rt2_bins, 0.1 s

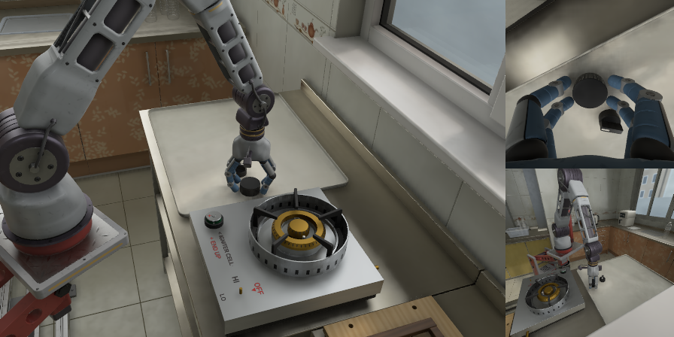R 741 -163 25, 0 0 -100, -58 81 0, 54, tips 19 -35 147, 18 35 146, -18 35 147, -18 -35 147. Base. Camera 11 -777 775, 62 52 -59, 65 -76 3

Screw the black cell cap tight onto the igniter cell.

0 128 128 128 128 128 128 160 128 130 128 128 126 128 128 126 128 128 130 128 128 128 128
